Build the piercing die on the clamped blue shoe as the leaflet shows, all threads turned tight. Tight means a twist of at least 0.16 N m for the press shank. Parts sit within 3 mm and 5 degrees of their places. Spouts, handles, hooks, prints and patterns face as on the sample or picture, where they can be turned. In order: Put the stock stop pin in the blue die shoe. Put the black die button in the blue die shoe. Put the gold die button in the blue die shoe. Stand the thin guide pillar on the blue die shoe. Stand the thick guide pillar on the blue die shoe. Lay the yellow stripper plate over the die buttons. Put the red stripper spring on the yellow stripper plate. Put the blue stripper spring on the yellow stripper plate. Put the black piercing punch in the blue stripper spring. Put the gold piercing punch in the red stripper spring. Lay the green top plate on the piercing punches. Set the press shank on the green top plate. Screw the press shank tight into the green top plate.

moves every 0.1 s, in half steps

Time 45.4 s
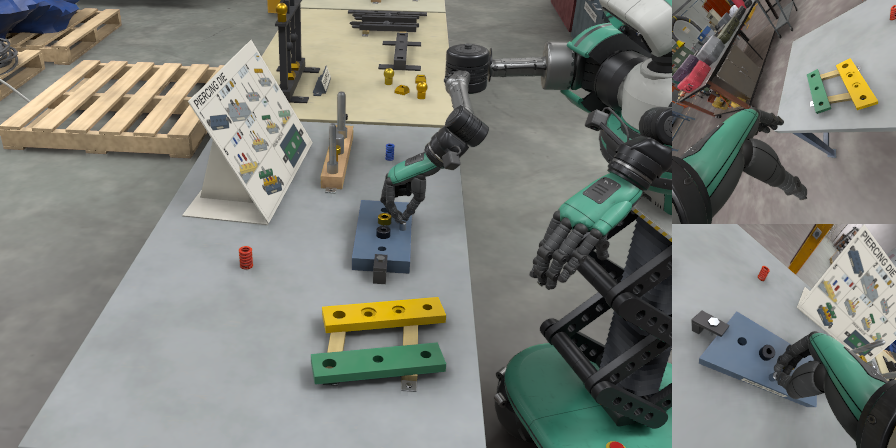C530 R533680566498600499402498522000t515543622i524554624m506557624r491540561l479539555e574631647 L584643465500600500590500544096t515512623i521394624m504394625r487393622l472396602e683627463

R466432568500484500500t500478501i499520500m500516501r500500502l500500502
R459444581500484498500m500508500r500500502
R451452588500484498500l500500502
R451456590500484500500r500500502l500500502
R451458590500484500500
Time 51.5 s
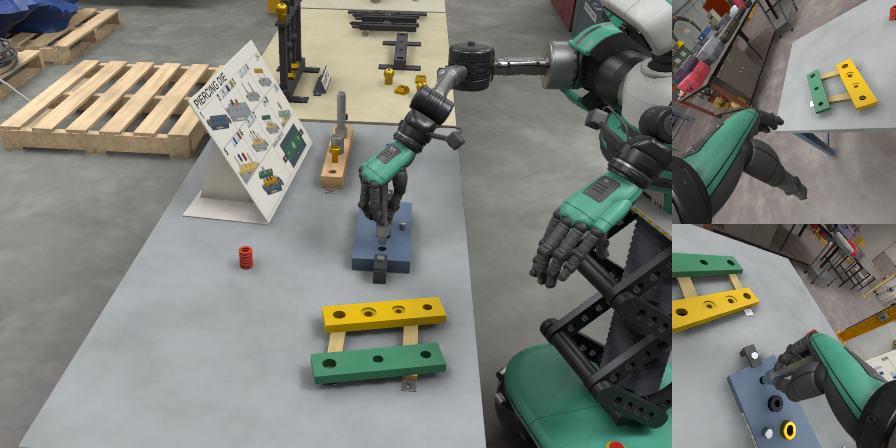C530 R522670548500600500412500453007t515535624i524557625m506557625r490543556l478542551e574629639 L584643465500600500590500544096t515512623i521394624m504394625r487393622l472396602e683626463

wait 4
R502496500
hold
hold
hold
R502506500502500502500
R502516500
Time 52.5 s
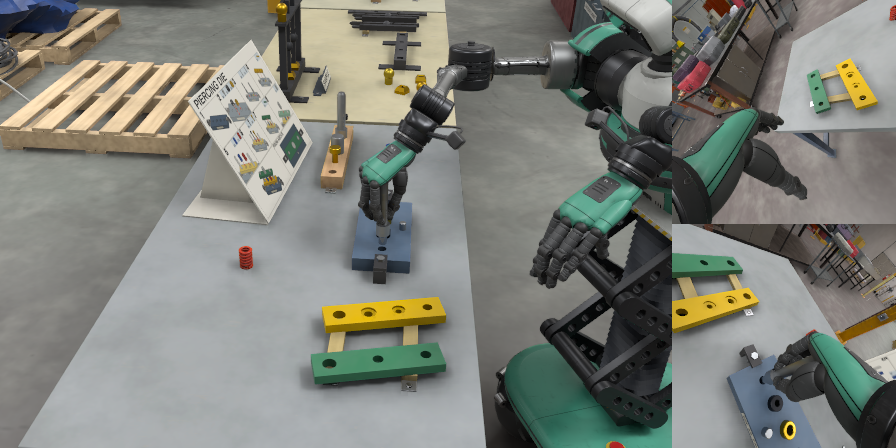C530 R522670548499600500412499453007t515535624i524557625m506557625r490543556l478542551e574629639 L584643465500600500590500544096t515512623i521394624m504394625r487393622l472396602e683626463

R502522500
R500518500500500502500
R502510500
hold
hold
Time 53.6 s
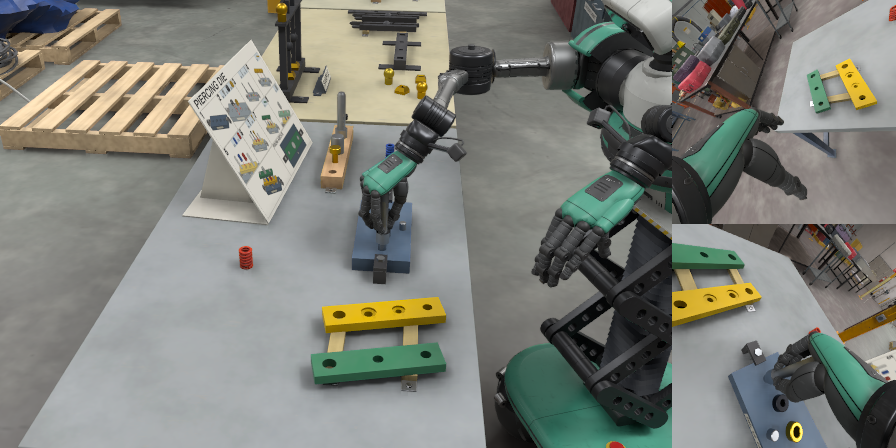C530 R522675548498600500412498453007t515535624i524556625m506556624r490543556l478542551e574631639 L584642465500600500590500544096t515512623i521394624m504394625r487393622l472396602e683626463

R501556504505500495500
R501558504
R501554504
R501546504
hold
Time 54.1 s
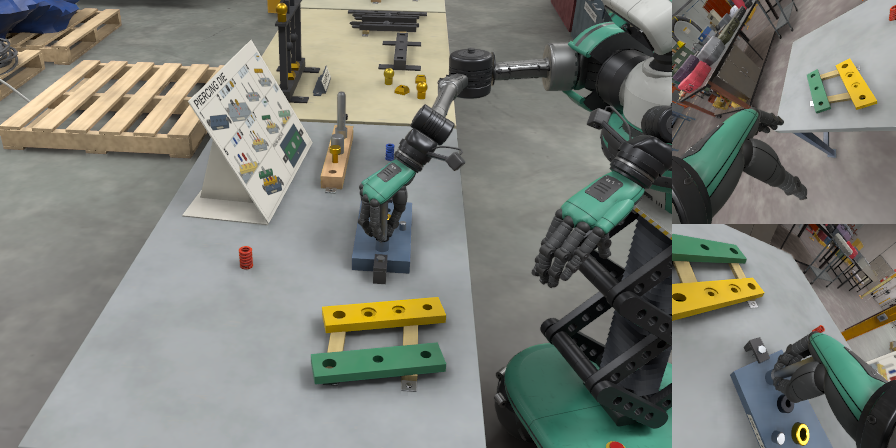C530 R522679548498600501412498453007t515535624i524556625m506556624r490543556l478542551e574633639 L584643465500600500590500544096t515512623i521394624m504394625r487393622l472396602e683626463

hold
hold
R501544506
R503548507
R503548507505502495500
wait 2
R501524504501500496500t502516495i498493498m500493498
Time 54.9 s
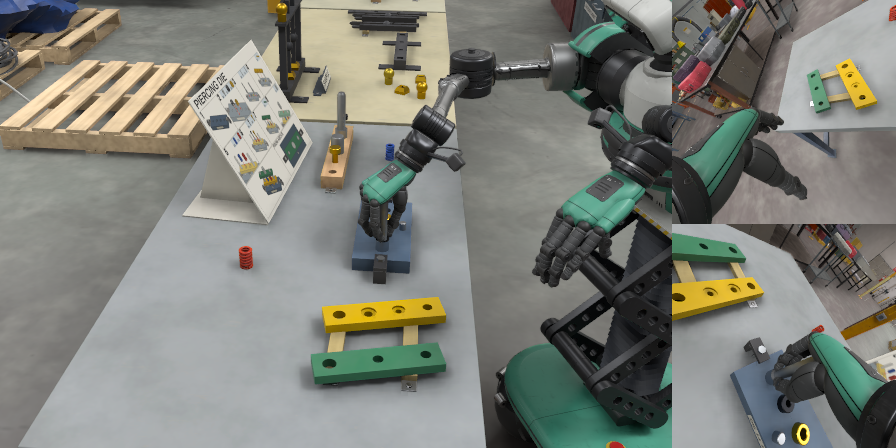C530 R522679548498600501411498454007t515534624i524556625m506556624r490543556l478542551e574633638 L585642465499600500590501544096t515512623i521394624m504394625r487393622l472396602e683626463

R502502502500498498500t500505498i499498499m500498499
R502498500t500499500i500500499m500500499
R502500500498500500500t500498500i500501500m500501500
Rt500498500i500502500m500502500
R502500502500500500500t500498500i500502500m500503500
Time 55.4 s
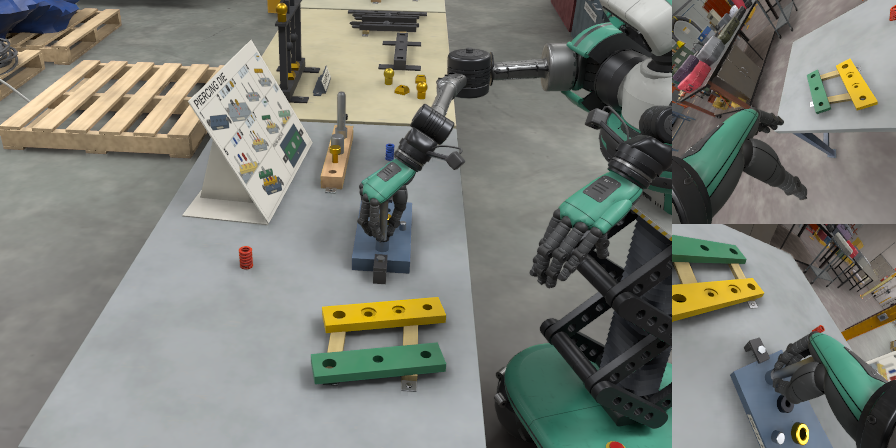C530 R522679548498600500412499453012t515532624i524558625m506558625r490543556l478542551e574633639 L584642465500600500590500544096t515512623i521394624m504394625r487393622l472396602e683627463

Rt500495500i500507500m500507500r500499501l500499501
R500498500t500499500i500505500m500505500r500499502l500500502
R500482500t500494500i500509500m500508500r500498506l500500503
R500462500t500490500i500511500m500511501r500500505l501499503
R500436500t500484500i500515500m500515501r500499503l501497504
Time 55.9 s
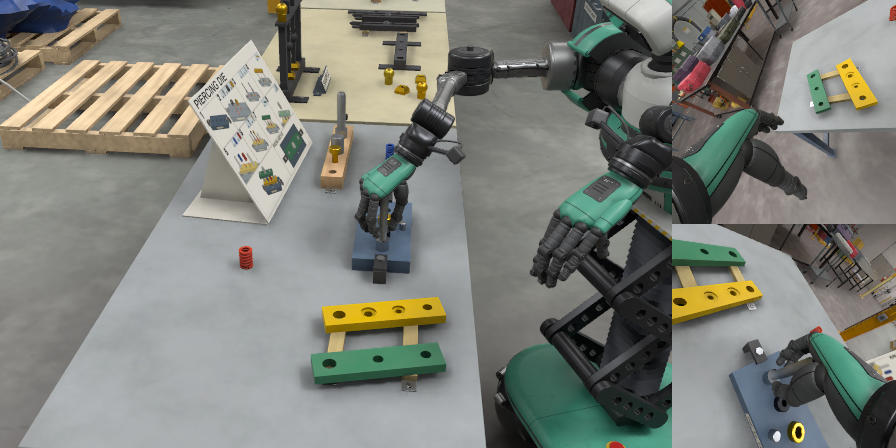C530 R522675548498600501412499453029t515525624i524569625m506568625r490541561l478541554e574631639 L584643465500600500590500544096t515512623i521394624m504394625r487393622l472396602e683626463

R502414500i500512500m500512500r500500502l501498504
R500400500m500507500r500500502l501499503
R499400506500502500500m500503500r500500502
R494422538500508500500r500500502l500500502
R491450574500512500500
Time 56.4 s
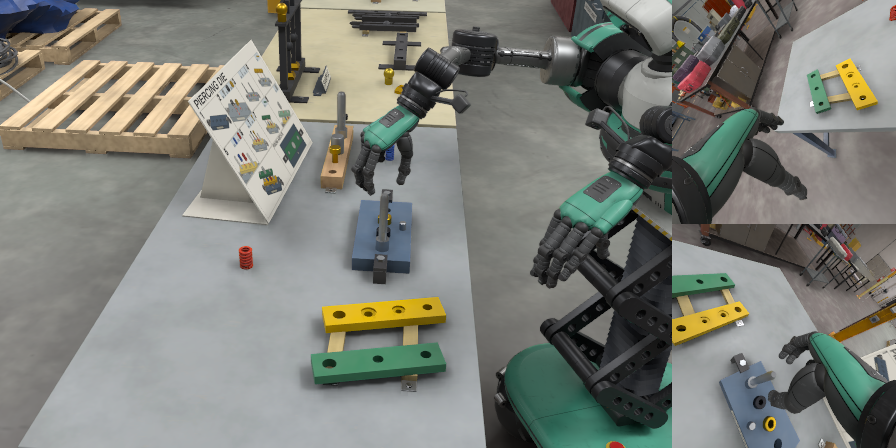C530 R522651551498600500411498455053t515513624i524581625m506581625r490541564l479539558e575620640 L584643465500600500590500544096t515512623i521394624m504394625r487393622l472396602e683626463

R486474597500514498500r500500502
R485486603500514498500r500499501
R485494603500514498500
R487498603500514500500r500499501
R487498603500514500500
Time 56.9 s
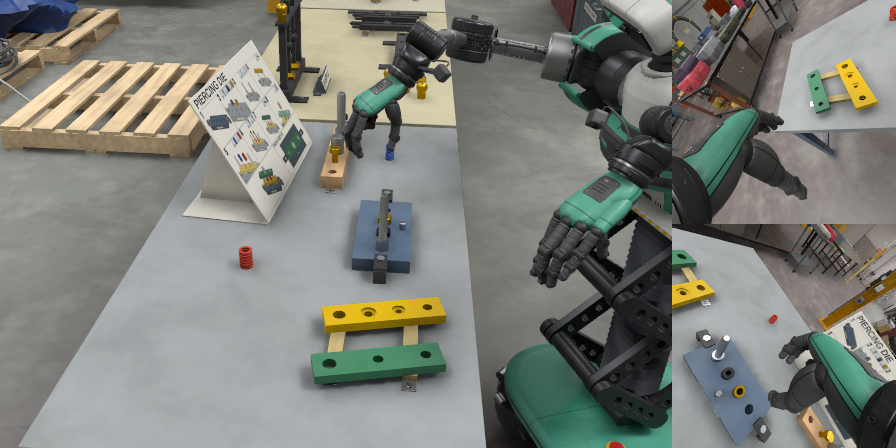C530 R518647577498600500406499467053t515513624i524581625m506581625r490540566l479539560e577620661 L584643465500600500590500544096t515512623i521394624m504394625r487393622l472396602e683626463

R485498605500512498500
R485496605500512498500
R485498603500514498500
R487496603500514500500
R487496603502512500500
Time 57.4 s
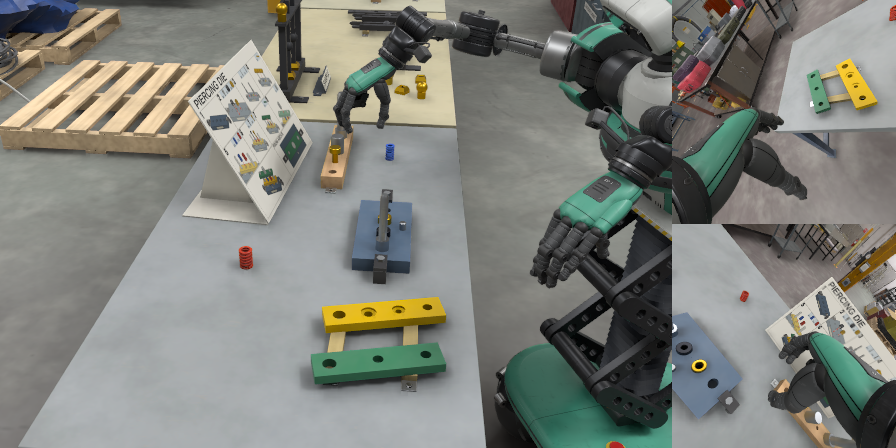C530 R514646605499600500402499479053t515513624i524581625m506581625r491540566l479539560e584622679 L584643465500600500590500544096t515512623i521394624m504394625r487393622l472396602e683626463

R485496603502512498500
R485498603500514498500
R485498605500514500500
R485496603500514500500
R485496603500514500500
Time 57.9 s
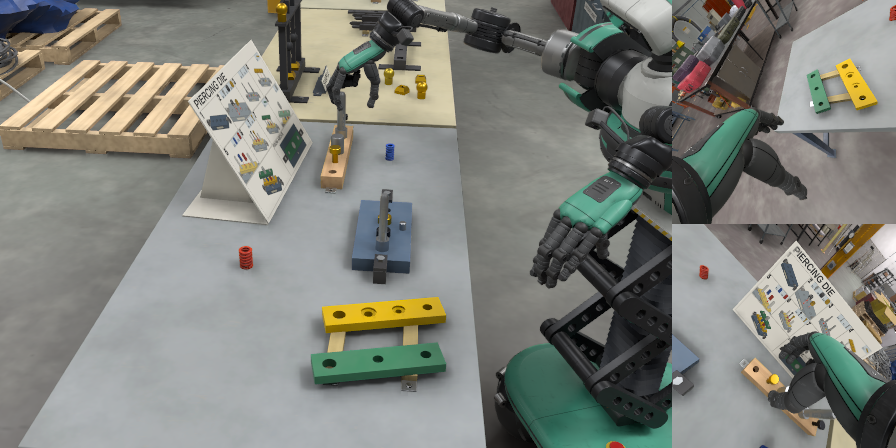C530 R510646633499600500400499491053t515513624i524581625m506581625r491540566l479539560e594624692 L584643465500600500590500544096t515512623i521394624m504394625r487393622l472396602e683626463

R487496603500514500500
R487498603500512498500
R485496603500512500500
R485498605500514500500
R485500603500514500500
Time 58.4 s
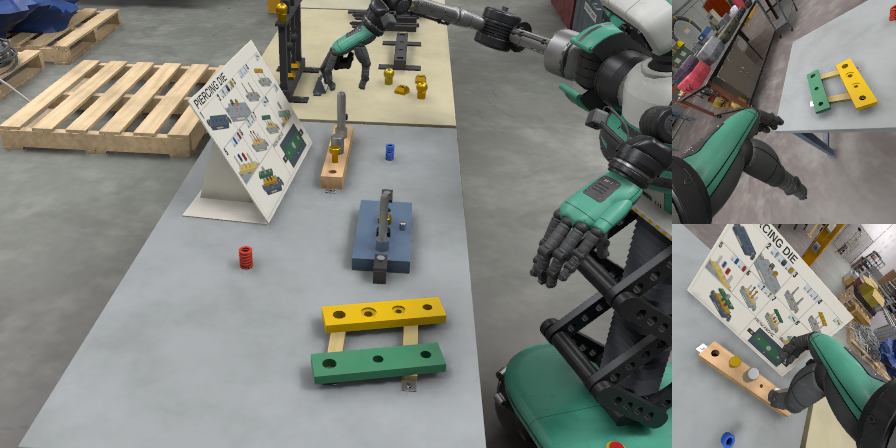C530 R507645661500600500400500503053t515513624i524581625m506581625r491540566l479539560e602625699 L584643465500600500590500544096t515512623i521394624m504394625r487393622l472396602e683626463

R487510593500512500500
R489518582502510500500
R493524554502508500500
R498524522
R499518504
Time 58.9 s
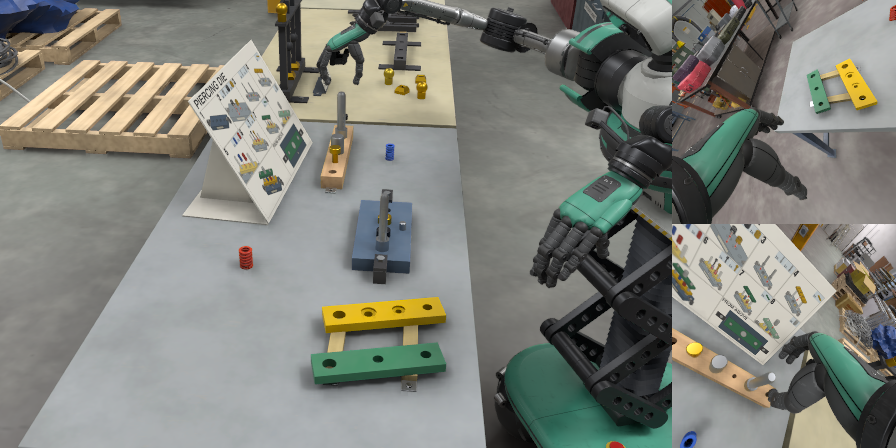C530 R505650679500600500401500511053t515513624i524581625m506581625r491540566l479539560e606627703 L584643465500600500590500544096t515512623i521394624m504394625r487393622l472396602e683626463

hold
hold
hold
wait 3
R500500498
hold
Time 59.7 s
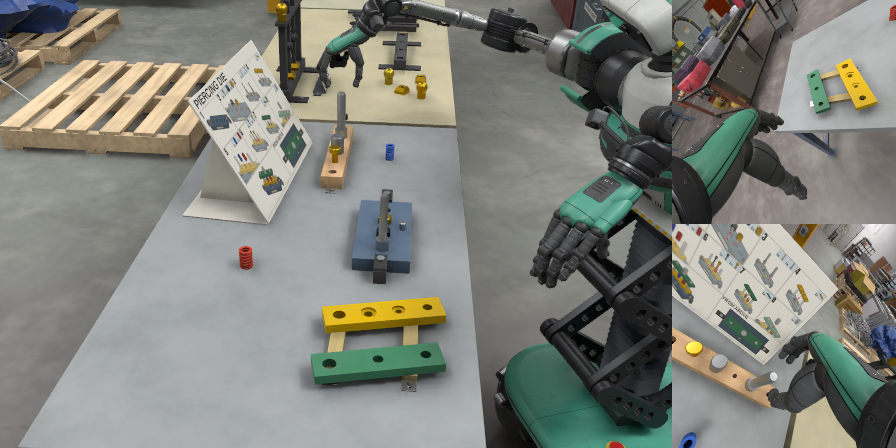C530 R504651679500600500401500511053t515513624i524581625m506581625r491540566l479539560e606627703 L584643465500600500590500544096t515512623i521394624m504394625r487393622l472396602e683626463

hold
hold
R500514498t500506500i500495500m500495500
R500532498
R502548500i500495500m500495500
R502558500t500504500i500495500m500495500
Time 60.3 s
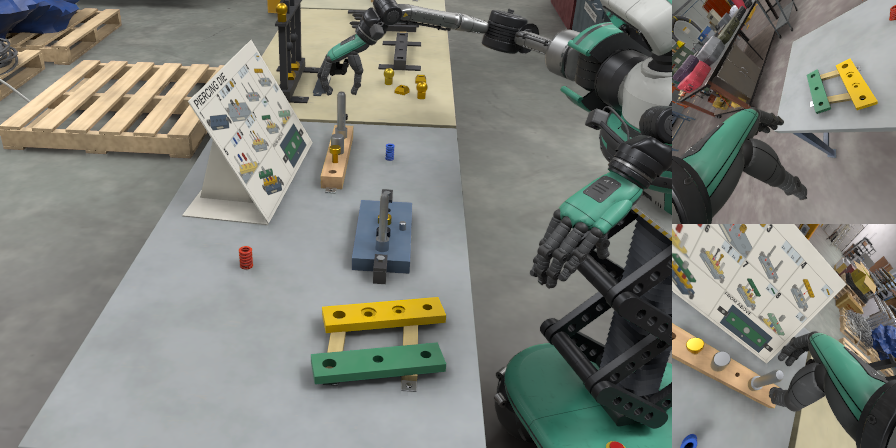C530 R504657678500600500401500511043t515518624i524576625m506576625r491540566l479539560e607628703 L584643465500600500590500544096t515512623i521394624m504394625r487393622l472396602e683626463

R502564502t500503500i500495500m500495500
R500564500t500503500i500495500m500495500
R500562500t500503500i500495500m500495500
R502556500t500503500i500496500m500495500
R502542500498500500500t500503500i500495500m500495500
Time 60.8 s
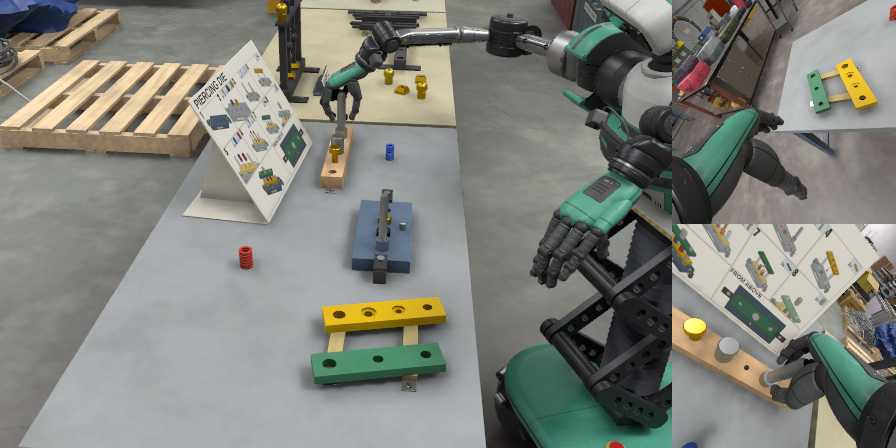C530 R504673678500600501401500511032t515522624i524569625m506568625r491540566l479539560e609631705 L584643465500600500590500544096t515512623i521394624m504394625r487393622l472396602e683626463

R502526500t500504500i500495500m500495500
R500512500i500495500m500495500
R500504500t500504500i500495500m500495500
Rt500504500i500495500m500495500
Rt500504500i500495500m501500500
